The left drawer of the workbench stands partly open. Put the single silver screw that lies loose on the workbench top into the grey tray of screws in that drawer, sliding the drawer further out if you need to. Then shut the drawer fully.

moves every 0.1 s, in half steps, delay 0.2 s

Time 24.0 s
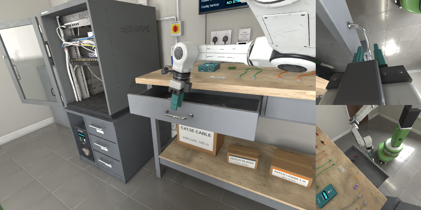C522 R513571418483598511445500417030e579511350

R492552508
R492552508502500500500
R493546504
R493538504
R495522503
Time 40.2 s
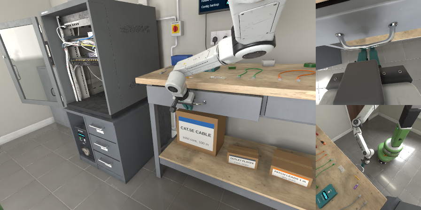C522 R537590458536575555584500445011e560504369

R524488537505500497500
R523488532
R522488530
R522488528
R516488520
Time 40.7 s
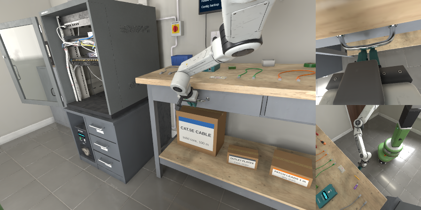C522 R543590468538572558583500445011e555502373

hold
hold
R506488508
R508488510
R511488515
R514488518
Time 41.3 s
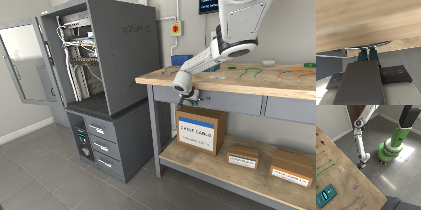C522 R545590471538572558583500445011e553503374

R514488520
R517488523
R500500500500500500500
hold
hold
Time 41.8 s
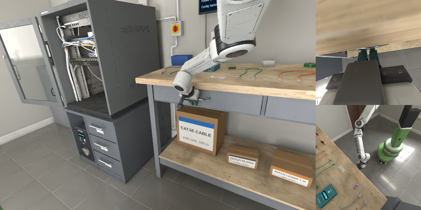C522 R546591472538572558583500445011e552503374

hold
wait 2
R488494483
R476490463500500500540
R470488454498500501540
R467488449493500504540
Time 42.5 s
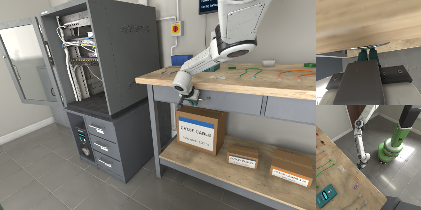C522 R545590471538572558583500445010e553503374

R463482442486500509540
R460476437478500513540
R464478446480500514540
R474484461486500509540
R486492480493500504540
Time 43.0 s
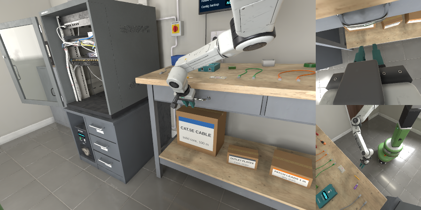C522 R537587458535577553584500445024e562498371

R495496495498500501540
R498500500498500501540
R500500500500500500533
R500500500500500500500
hold
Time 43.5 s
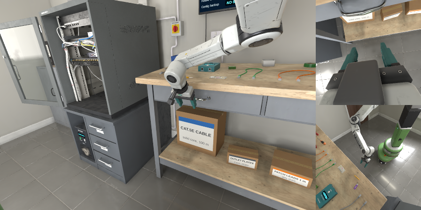C522 R532584451530584546584500445070e564497370

hold
hold
hold
hold
hold
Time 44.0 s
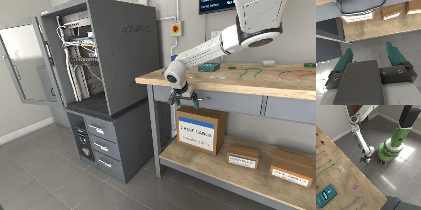C522 R532584451530584546584500445094e564497370

hold
hold
hold
hold
hold
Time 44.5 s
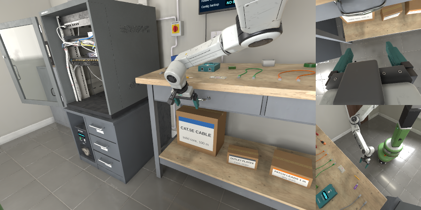C522 R532584451530584546584500445094e564497370

done
